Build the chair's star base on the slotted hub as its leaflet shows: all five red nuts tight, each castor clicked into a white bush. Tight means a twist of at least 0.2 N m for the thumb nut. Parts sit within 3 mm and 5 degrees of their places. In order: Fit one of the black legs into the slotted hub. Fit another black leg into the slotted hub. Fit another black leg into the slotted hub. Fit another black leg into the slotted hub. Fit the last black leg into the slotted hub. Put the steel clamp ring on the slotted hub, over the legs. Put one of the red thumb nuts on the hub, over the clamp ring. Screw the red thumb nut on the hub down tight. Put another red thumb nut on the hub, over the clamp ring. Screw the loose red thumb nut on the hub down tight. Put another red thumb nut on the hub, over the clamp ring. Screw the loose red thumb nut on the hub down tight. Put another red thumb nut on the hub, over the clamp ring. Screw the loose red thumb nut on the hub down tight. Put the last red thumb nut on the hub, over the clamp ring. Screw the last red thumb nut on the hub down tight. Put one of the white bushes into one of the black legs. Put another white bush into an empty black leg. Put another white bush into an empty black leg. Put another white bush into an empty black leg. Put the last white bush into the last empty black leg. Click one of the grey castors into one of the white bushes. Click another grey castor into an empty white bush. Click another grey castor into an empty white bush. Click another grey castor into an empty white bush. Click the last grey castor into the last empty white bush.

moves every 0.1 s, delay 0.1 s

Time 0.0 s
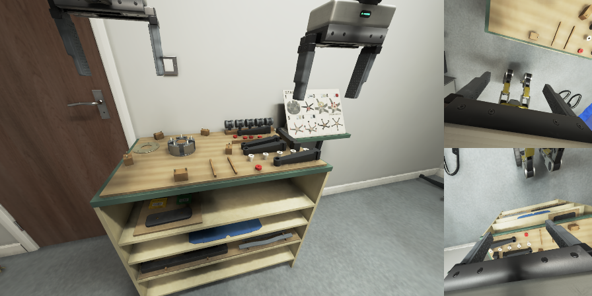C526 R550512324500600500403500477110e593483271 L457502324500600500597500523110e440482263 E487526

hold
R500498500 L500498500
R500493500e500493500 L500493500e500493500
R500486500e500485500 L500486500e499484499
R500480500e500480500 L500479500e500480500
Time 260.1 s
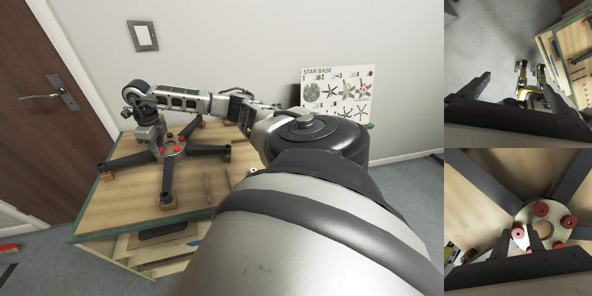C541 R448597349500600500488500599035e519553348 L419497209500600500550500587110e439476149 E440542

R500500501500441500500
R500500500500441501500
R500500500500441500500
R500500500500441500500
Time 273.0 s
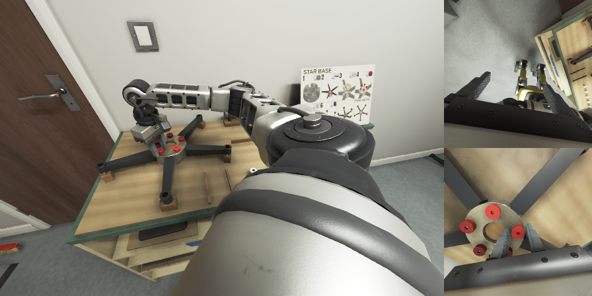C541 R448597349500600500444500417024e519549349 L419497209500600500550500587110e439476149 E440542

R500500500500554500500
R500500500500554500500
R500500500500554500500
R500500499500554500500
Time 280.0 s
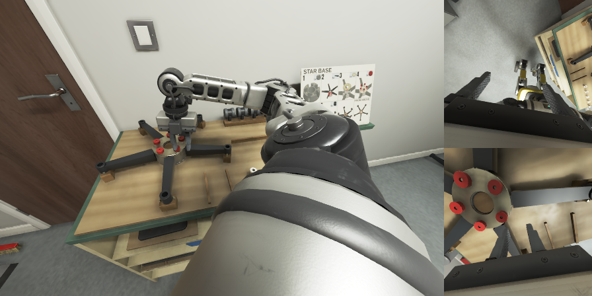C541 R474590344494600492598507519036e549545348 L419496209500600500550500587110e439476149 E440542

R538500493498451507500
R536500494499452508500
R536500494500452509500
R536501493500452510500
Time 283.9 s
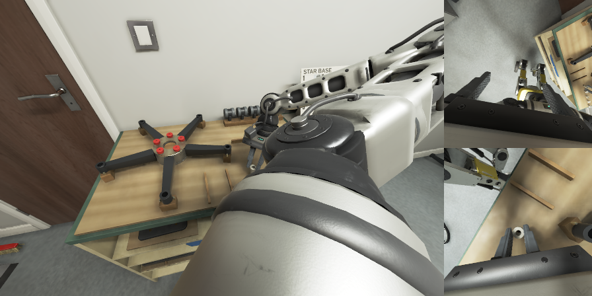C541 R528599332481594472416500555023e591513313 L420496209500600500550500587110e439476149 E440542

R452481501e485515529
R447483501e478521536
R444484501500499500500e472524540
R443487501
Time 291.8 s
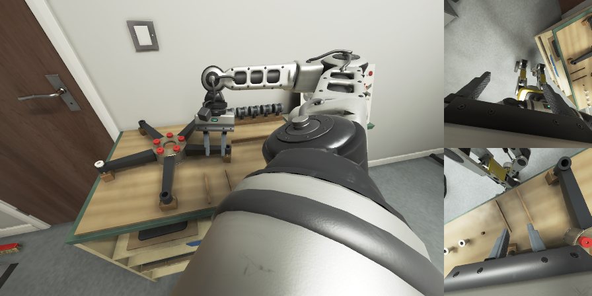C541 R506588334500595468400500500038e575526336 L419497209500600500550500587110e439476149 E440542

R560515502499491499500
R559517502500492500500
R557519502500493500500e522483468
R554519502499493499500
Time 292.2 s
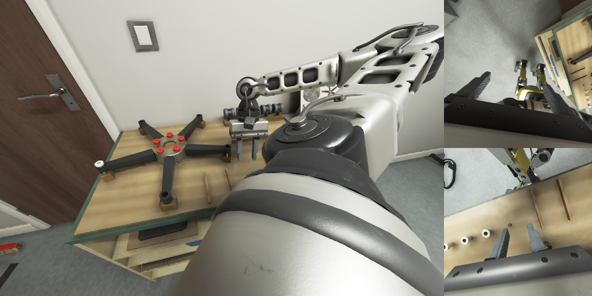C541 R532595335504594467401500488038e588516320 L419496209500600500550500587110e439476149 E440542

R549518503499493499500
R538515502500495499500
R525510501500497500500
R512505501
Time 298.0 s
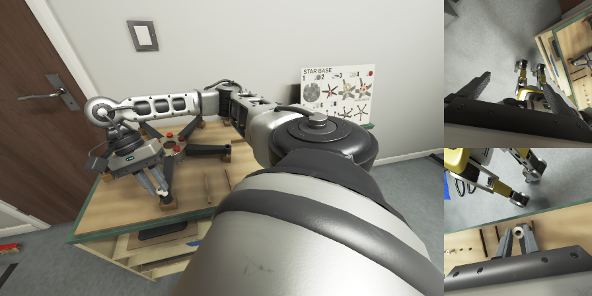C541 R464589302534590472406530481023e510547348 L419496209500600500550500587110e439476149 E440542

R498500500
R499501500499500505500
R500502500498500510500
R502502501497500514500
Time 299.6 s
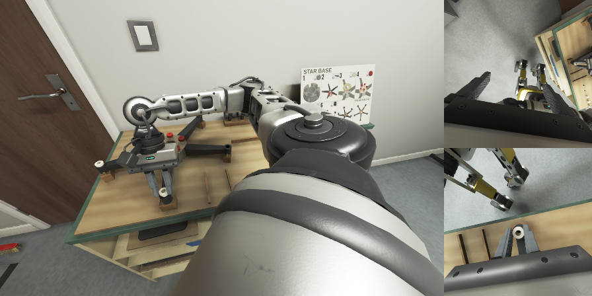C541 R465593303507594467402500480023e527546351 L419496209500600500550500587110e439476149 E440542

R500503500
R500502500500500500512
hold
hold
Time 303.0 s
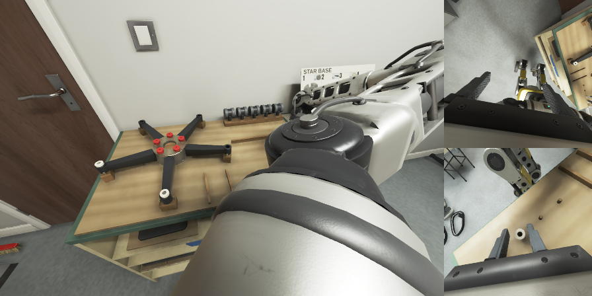C541 R565602338480577439405500532038e593521314 L419496209500600500550500587110e439476149 E440542

R499508501
R500507500
R500505500
R500503500
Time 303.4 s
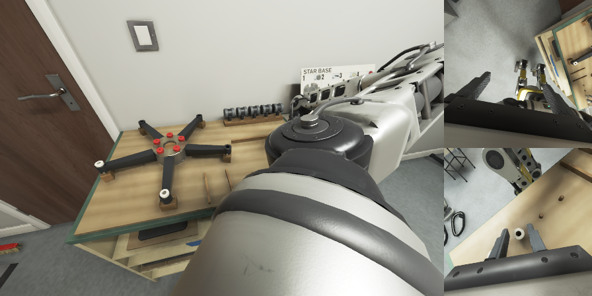C541 R565604339480576439405501532038e593522315 L419496209500600500550500587110e439476149 E440542

R500502500
hold
hold
R500500500500500500462
hold
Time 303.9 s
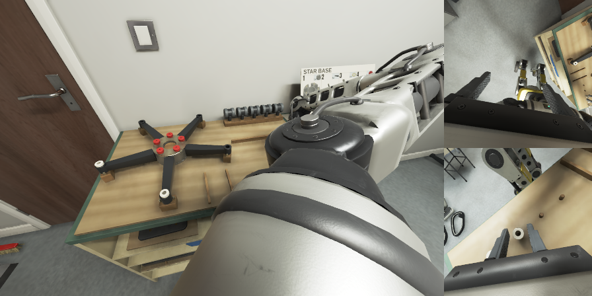C541 R565605339480577439405501532038e593522315 L419497209500600500550500587110e439476149 E440542

hold
hold
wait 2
R499490500
R496481502
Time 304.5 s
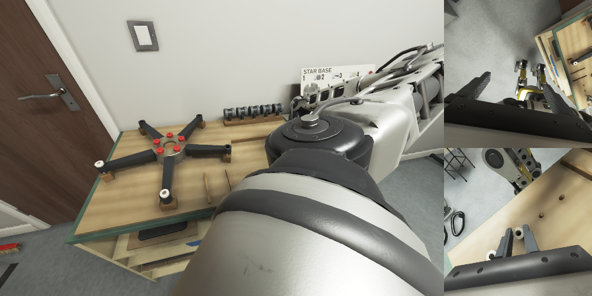C541 R565605339480576439405501532022e593521315 L419497209500600500550500587110e439476149 E440542

R479479508500504500500
R461481515500507500500e496502507
R449484519500508500500e492508515
R444486521500510501500
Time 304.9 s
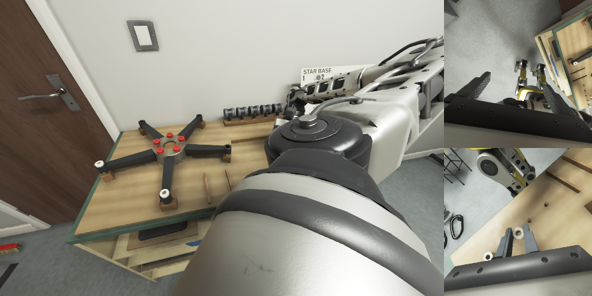C541 R553596343476577441408501538022e591522318 L419497209500600500550500587110e439476149 E440542

R443487522500510501500
R443487522500510500500
R445488520500510500500
R450489519500509501500
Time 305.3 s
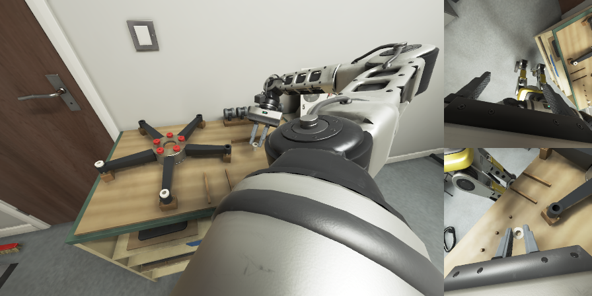C541 R531591352469577444413501550022e586524326 L419496209500600500550500587110e439476149 E440542

R462491514500507501500
R475494510500505501500
R488497505
hold
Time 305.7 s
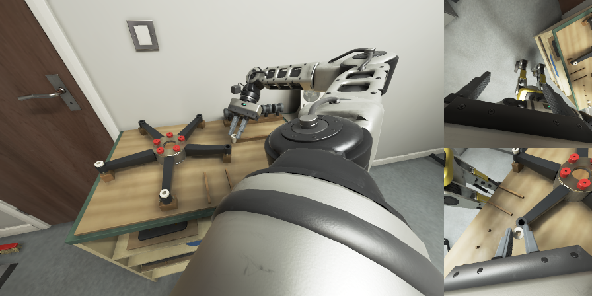C541 R514587358462576448419500559022e579528333 L419496209500600500550500587110e439476149 E440542

hold
hold
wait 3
R498501497503500503500
R496502493506500507500
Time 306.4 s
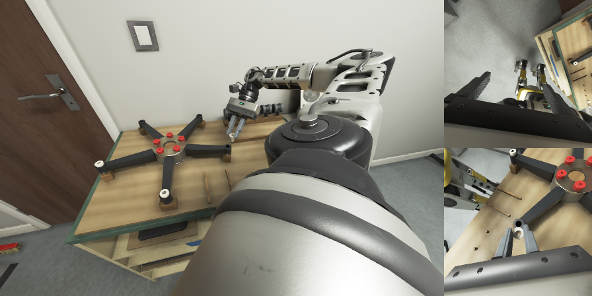C541 R513586359462576448419500559022e579528333 L419496209500600500550500587110e439476149 E440542

R495502489509500511500
R494502486510501514500e520498479
R494502488509501513500e517500481
R496502492507500509500e511501487
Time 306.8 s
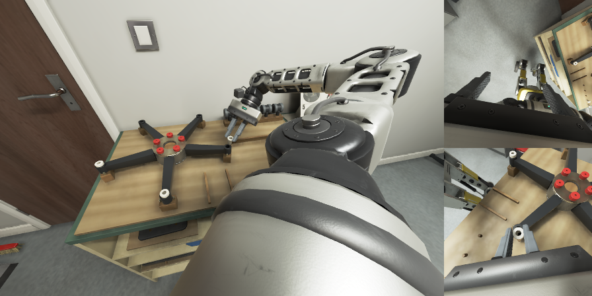C541 R511588354450575457421481558022e585526326 L419496209500600500550500587110e439476149 E440542

R498503496
R499503499501500501500
R501502499
R502501498
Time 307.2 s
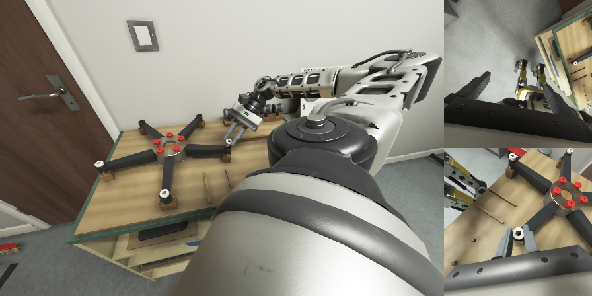C541 R510589352444574462423470556022e588526323 L419496209500600500550500587110e439476149 E440542

R503501498
R502501499499500500500
R501501500497500496500
R500502500494500492500
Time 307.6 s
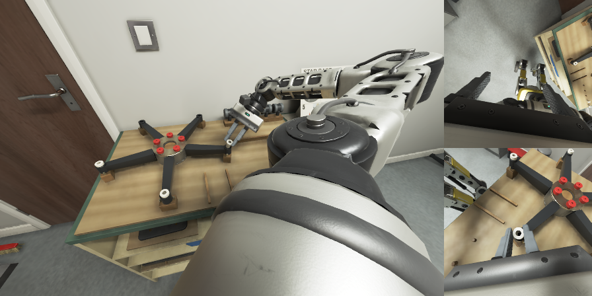C541 R511589351444573462423471557022e588526323 L419496209500600500550500587110e439476149 E440542

R498502501492500488500
R498503501490500487500
R497503502491500488500
R497503502493500490500
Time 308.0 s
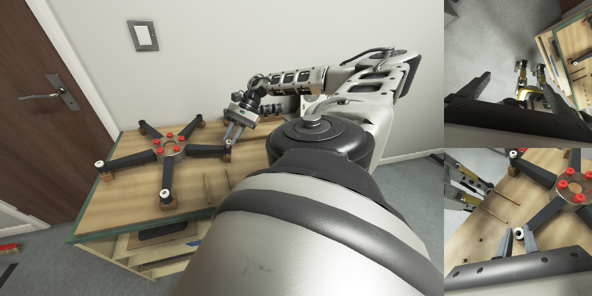C541 R510590352456576453420491559022e582527330 L419497209500600500550500587110e439476149 E440542

R498503501496500495500
R499502500
R500501500500500500500
hold
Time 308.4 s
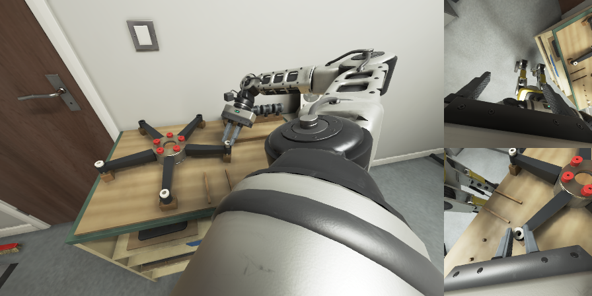C541 R509591353462577449420499559022e579527332 L419496209500600500550500587110e439476149 E440542

hold
R500503500
R500506500
R500507500
R500505500
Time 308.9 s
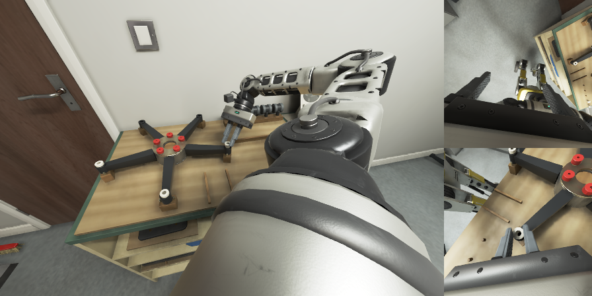C541 R509592353462577449419499559022e579528333 L419496209500600500550500587110e439476149 E440542

R500503500
R500502500500500500513
hold
hold
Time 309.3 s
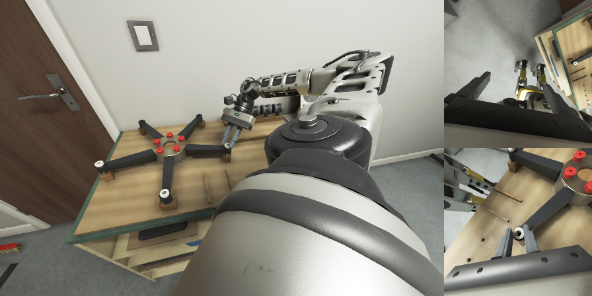C541 R509594353462577449420499559035e579528333 L419496209500600500550500587110e439476149 E440542

hold
R500498500
R500491500
R504485500
R520485498500501500500
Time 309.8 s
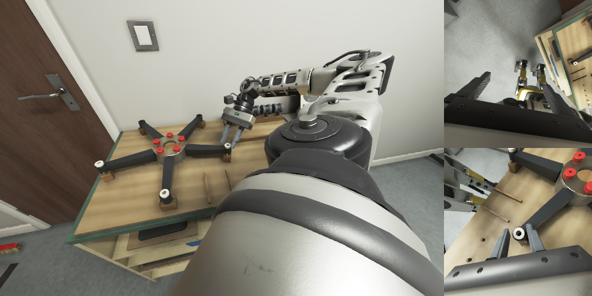C541 R509592353462577449420500559035e579528333 L419496209500600500550500587110e439476149 E440542

R538490495500503500500
R550495493500504500500e526489469
R555498492500504500503
R556500492500505500500
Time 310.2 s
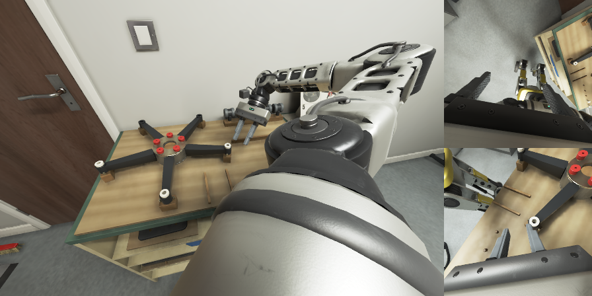C541 R527587350459577451422499563035e590522319 L419496209500600500550500587110e439476149 E440542

R556501492499505499500
R556503493499505499500
R556507493500505500500
R554513492500505500500e510503480
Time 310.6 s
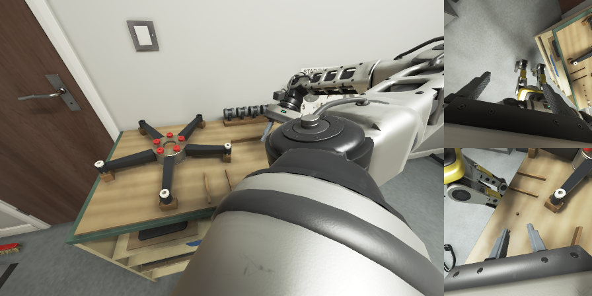C541 R548588347456577453427500568038e595519310 L419496209500600500550500587110e439476149 E440542

R552518493500504499500e508509486
R548522494499503499500e505510492
R543522494499503500500
R532518495500502500500
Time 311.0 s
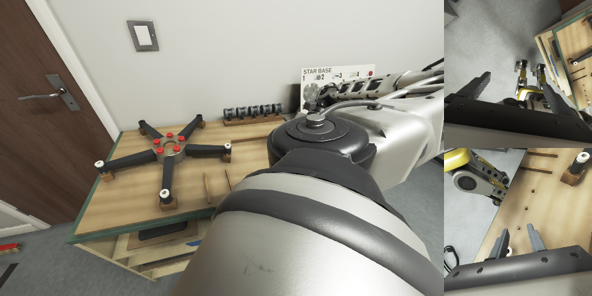C541 R571595344453577456432500573038e599522303 L419496209500600500550500587110e439476149 E440542

R521512497
R510506499500500499500
hold
hold
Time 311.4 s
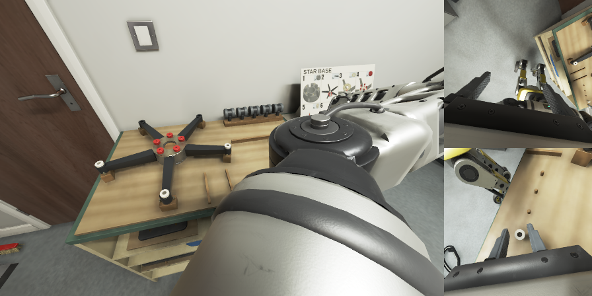C541 R581601342452576457433500575038e599525303 L419497209500600500550500587110e439476149 E440542

hold
hold
R500504501
R500507501500501500500
R500508500
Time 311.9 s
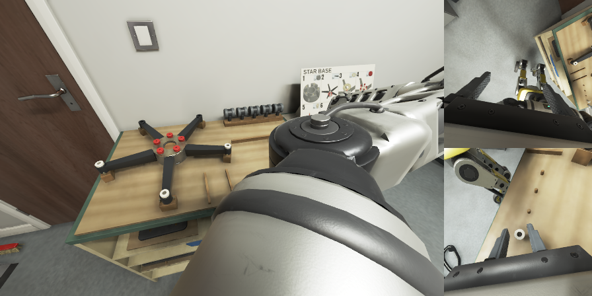C541 R581602343452577457433500575038e599526303 L419497209500600500550500587110e439476149 E440542

R500507500
R500506500
R500504500
hold
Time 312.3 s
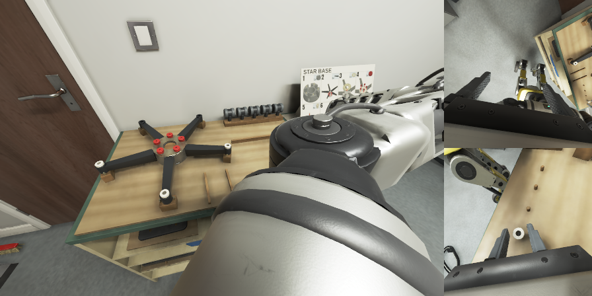C541 R581605343452577457434500575038e599527304 L419497209500600500550500587110e439476149 E440542

hold
R499500500501500500462
hold
R500500500500500500500
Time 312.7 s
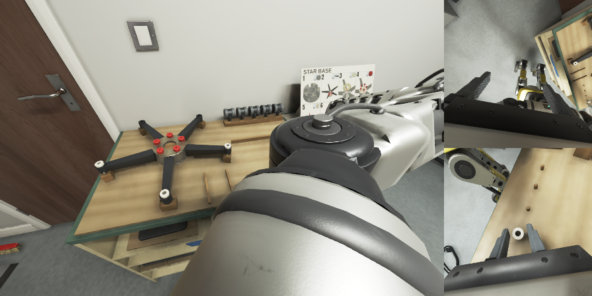C541 R581605343452577458434500575023e599527304 L419497209500600500550500587110e439476149 E440542

hold
hold
hold
R500490500
R496481502500501499500
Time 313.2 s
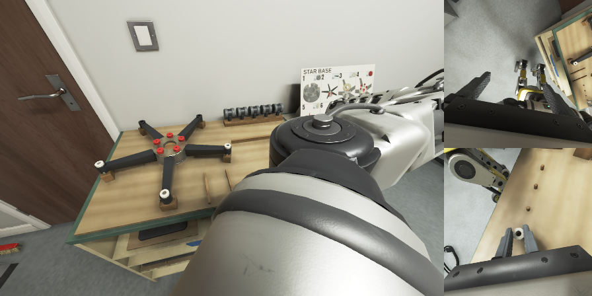C541 R581605343452577458434500575022e599527304 L419497209500600500550500587110e439476149 E440542

R481478509500504498500
R464480518500506497500
R453482524501508497500
R447483526502510497500
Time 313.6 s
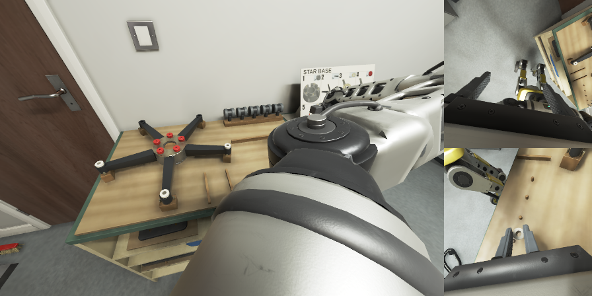C541 R570596348452579461439502579022e598521305 L419497209500600500550500587110e439476149 E440542

R446484526502510496500
R446485527501511497500
R446487527501512497500
R446488525502512497500e488500520
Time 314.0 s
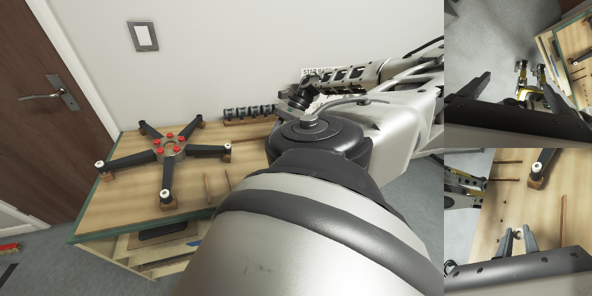C541 R547589360451582471453503588022e593518313 L419497209500600500550500587110e439476149 E440542

R444490524502513497500e487502521
R443491524502515497500e485501522
R443493523502516497500e482501524
R443495522502517498500e480505525
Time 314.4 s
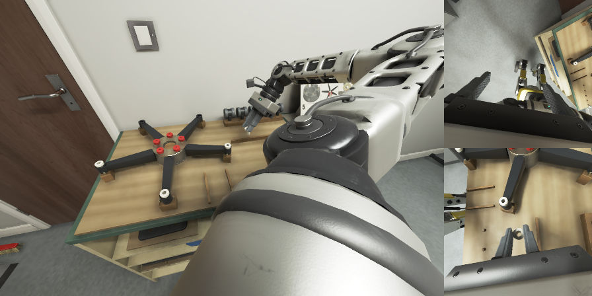C541 R522584371451586483472503596022e586518324 L419496209500600500550500587110e439476149 E440542

R443496522502518499500e479508525
R442498521502518499500e476511526
R441499519503518499500e473517527
R441500519503519500500e471524526
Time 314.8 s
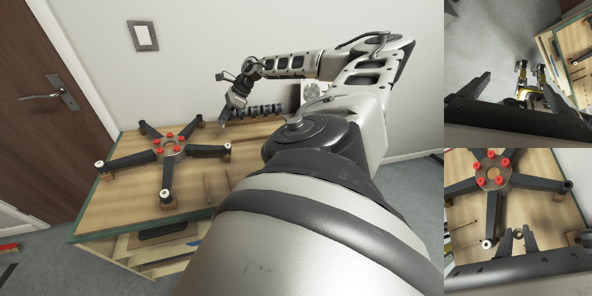C541 R500583379450587496494501600022e578521332 L419496209500600500550500587110e439476149 E440542

R441501518503519501500e467530525
R441502517502519502500
R441502515502518503500
R441502514503518503500
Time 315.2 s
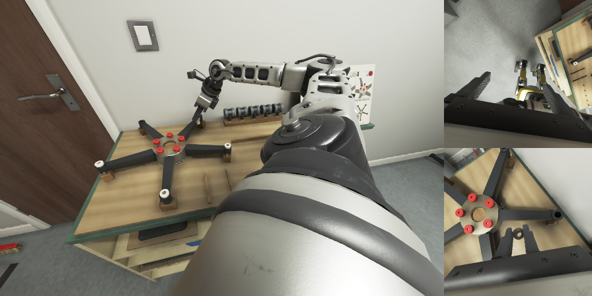C541 R473583386451586512522499598022e563534344 L419496209500600500550500587110e439476149 E440542

R440503512503517503500
R440503511503516503500
R440504510503516504500
R440505509503515505500
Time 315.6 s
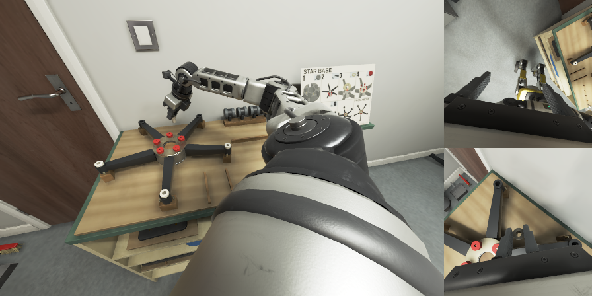C541 R444584392451583529548498588022e534550350 L419496209500600500550500587110e439476149 E440542

R443505507503514505500
R448504505503513504500
R460503504502509503500
R474502503502506502500
